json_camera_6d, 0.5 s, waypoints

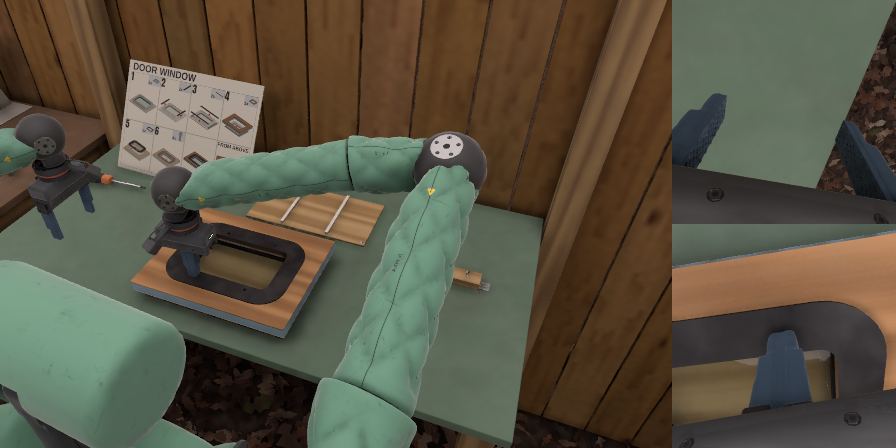R -300 96 1132, 0 77 64, -96 -18 22, 0. L -574 -9 1174, -1 77 64, -36 59 -72, 88. Base. Camera 870, 1 -77 -64
{"right": {"position": [-0.300, 0.096, 1.132], "rotation": [-0.283, 0.614, -0.736, -0.959, -0.183, 0.216], "gripper": 0.000}, "left": {"position": [-0.574, -0.009, 1.174], "rotation": [0.934, 0.232, -0.272, -0.358, 0.594, -0.721], "gripper": 0.088}, "base": [0.000, 0.000, 0.000]}

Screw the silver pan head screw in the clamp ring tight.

{"right": {"position": [-0.300, 0.107, 1.143], "rotation": [-0.966, 0.163, -0.200, -0.258, -0.619, 0.741], "gripper": 0.000}, "left": {"position": [-0.574, -0.009, 1.174], "rotation": [0.934, 0.233, -0.272, -0.358, 0.593, -0.721], "gripper": 0.088}, "base": [0.000, 0.000, 0.000]}
